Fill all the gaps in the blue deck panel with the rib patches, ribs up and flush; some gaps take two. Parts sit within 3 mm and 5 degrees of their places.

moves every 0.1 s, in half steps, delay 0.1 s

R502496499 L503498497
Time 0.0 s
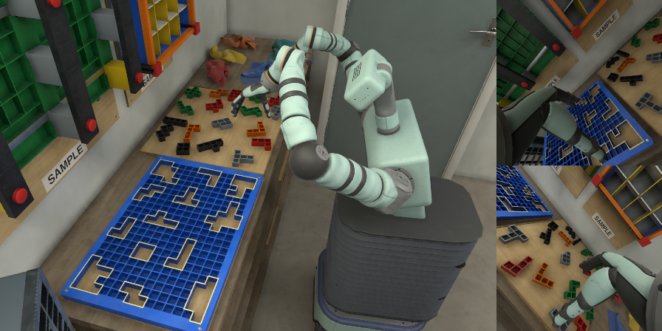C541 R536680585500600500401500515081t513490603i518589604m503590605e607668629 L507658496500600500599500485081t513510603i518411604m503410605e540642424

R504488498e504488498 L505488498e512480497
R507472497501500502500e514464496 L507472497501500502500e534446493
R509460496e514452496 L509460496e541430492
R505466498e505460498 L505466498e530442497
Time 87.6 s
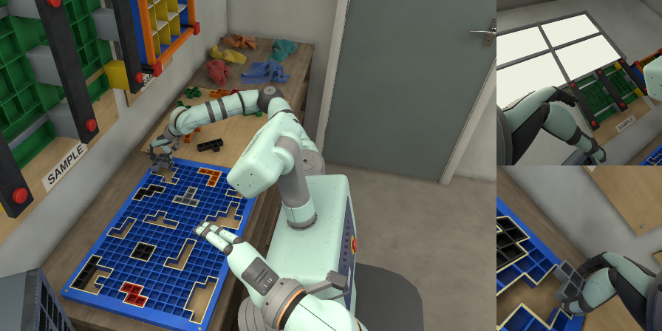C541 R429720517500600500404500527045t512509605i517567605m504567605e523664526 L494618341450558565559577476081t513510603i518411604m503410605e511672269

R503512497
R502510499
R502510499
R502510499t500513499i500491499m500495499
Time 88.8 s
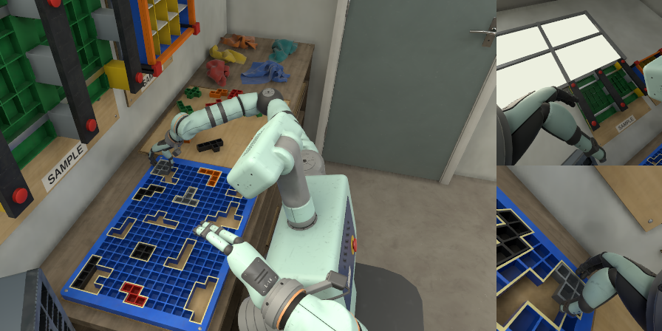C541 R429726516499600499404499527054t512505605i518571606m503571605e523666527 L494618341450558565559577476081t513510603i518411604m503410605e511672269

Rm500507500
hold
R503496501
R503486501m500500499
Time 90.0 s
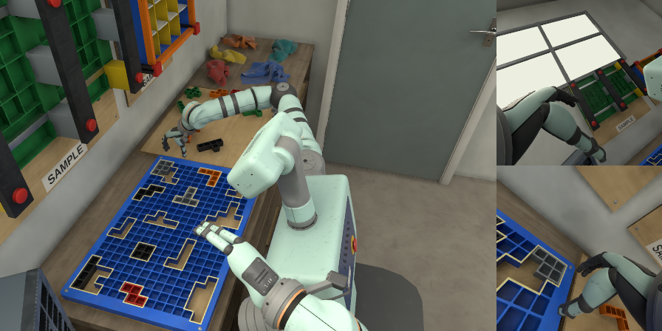C541 R441718527499600499414500550062t512502605i518576606m503577605e535662529 L494618341450558565559577476081t513510603i518411604m503410605e512672269

R562498549499534498500
R560498550501534497500
R561498551501534497500
R563498551500534500500
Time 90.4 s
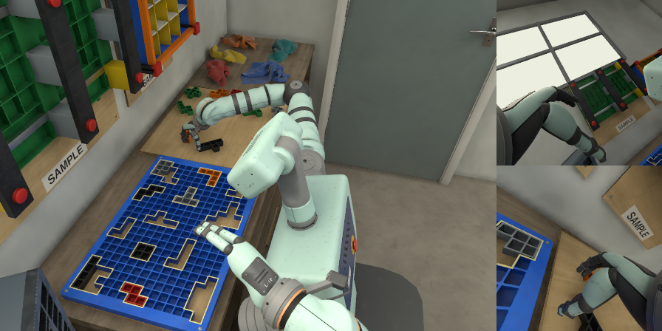C541 R456718539500600500432500574062t512502605i518576606m503577605e547660529 L494618341450558565559577476081t513510603i518411604m503410605e511672269

R559500548500534500500
R552512542502530499500
R539524533502522499500
R525520521501514497500
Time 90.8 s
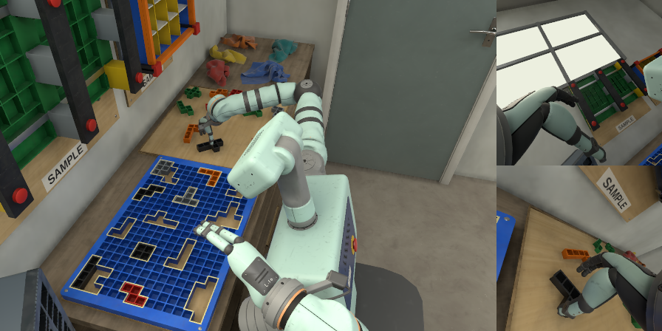C541 R467719549500600500450500586062t512502605i518576606m503577605e553659528 L494618341450558565559577476081t513510603i518411604m503410605e511672269

R516512510499508498500
R508504503500504500500
hold
R502496499
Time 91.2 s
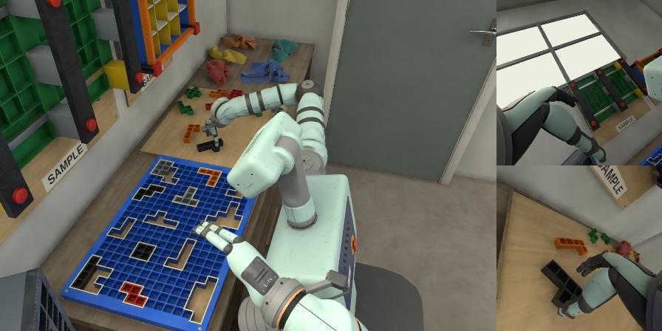C541 R471723552500600500456501590062t512502605i518576606m503577605e554659528 L494618341450558565559577476081t513510603i518411604m503410605e511672269

hold
R502498499
R502508499
R502518499501500502500
R502520499
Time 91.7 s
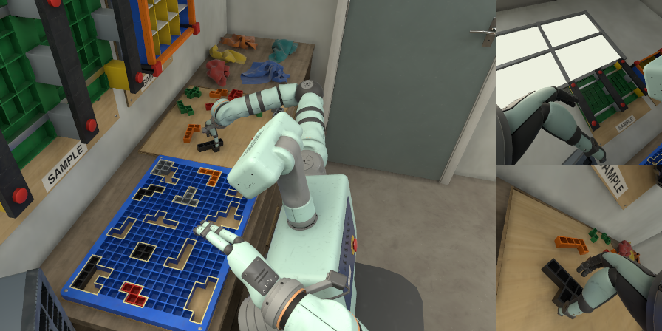C541 R471725552500600500456500590062t512502605i518576606m503577605e554660528 L494618341450558565559577476081t513510603i518411604m503410605e511672269

R502518499t501502500i500499500m500497500
R501514497t501504500i500497500m500495500
R501510497i500496500m500495500
Rt500504500m500495500
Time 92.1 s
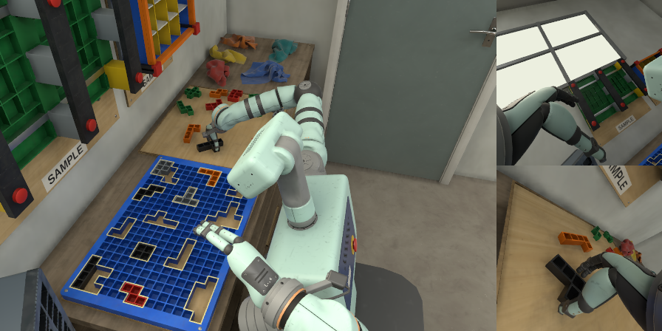C541 R471729552500600500456500590056t513505605i518573606m503573605e553661529 L494618341450558565559577476081t513510603i518411604m503410605e511672269

Rt500504500i500496500m500495500
Rt500504500i500496500m500495500
Rt500504500i500496500m500495500
Rt500499500i500496500m500500501
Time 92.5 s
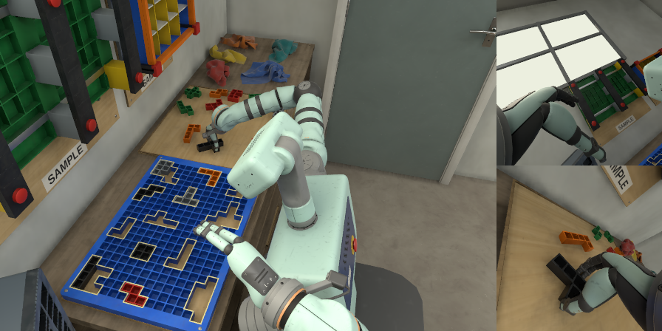C541 R471729552500600500456500590049t513508605i517569606m503568605e553661529 L494618341450558565559577476081t513510603i518411604m503410605e511672269

Ri500495500m500501500
Rt500502500i500499500m500498500
Rt500510499i500496499m500496499
R502496499t501517499i500493499m500494499
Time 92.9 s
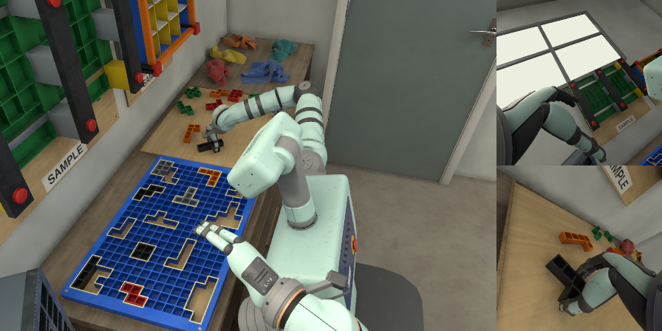C541 R471729552500600500456500590048t513507605i518567606m503568606e553661529 L494618341450558565559577476081t513510603i518411604m503410605e511672269

R502488499t501518498i500491499
R502478499t501518498i500489499m500492499
R502466499m500492498
R501456497500498500500
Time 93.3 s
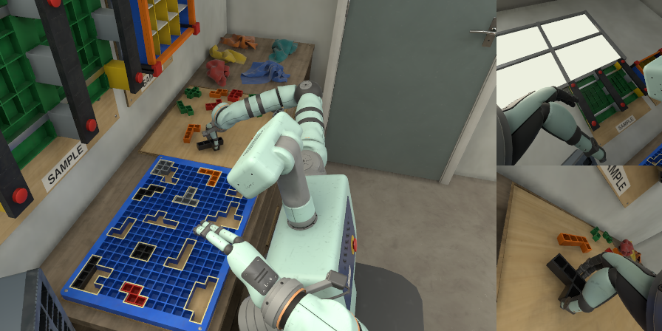C541 R471727552500600500456500590045t513509605i518567605m503567606e553660529 L494618341450558565559577476081t513510603i518411604m503410605e511672269

R498458486500492500500
R492466473500482500500
R488476459500472500500
R484484450500464500500
